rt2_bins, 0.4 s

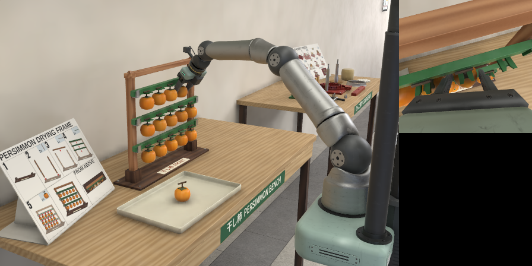R 795 -278 316, 63 -13 -77, -21 -98 0, 62. Base. Camera -226 1328 714, 48 -83 -29, -86 -50 0

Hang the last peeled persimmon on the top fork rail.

0 90 155 134 128 126 122 111 128 128 128
